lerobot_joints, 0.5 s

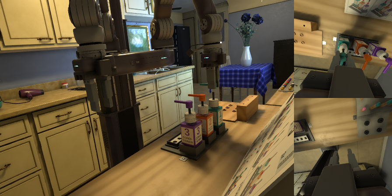R joints 40 11 36 114 0 19 -40, 285 -374 229, -1 1 -100, 1 -100 -1, 30. L joints -21 19 43 93 0 24 22, 390 61 198, 1 0 -100, 1 -100 0, 22. Torso joints 877. Base. Camera 715 -634 347, -69 69 -23, 72 68 -11
{"right_j1.pos": 39.5, "right_j2.pos": 11.2, "right_j3.pos": 36.2, "right_j4.pos": 113.7, "right_j5.pos": 0.1, "right_j6.pos": 19.4, "right_j7.pos": -40.5, "right_grip.pos": 32, "left_j1.pos": -21.1, "left_j2.pos": 18.6, "left_j3.pos": 43.5, "left_j4.pos": 93.5, "left_j5.pos": 0.0, "left_j6.pos": 23.9, "left_j7.pos": 21.7, "left_grip.pos": 23, "t1.pos": 876.6, "forward.pos": 0.0, "left.pos": 0.0, "turn_left.pos": 0.0}

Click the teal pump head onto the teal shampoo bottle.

{"right_j1.pos": 39.5, "right_j2.pos": 11.2, "right_j3.pos": 36.2, "right_j4.pos": 113.7, "right_j5.pos": 0.1, "right_j6.pos": 19.4, "right_j7.pos": -40.5, "right_grip.pos": 32, "left_j1.pos": -21.3, "left_j2.pos": 20.3, "left_j3.pos": 44.2, "left_j4.pos": 92.6, "left_j5.pos": 0.0, "left_j6.pos": 22.3, "left_j7.pos": 22.0, "left_grip.pos": 15, "t1.pos": 876.6, "forward.pos": 0.0, "left.pos": 0.0, "turn_left.pos": 0.0}
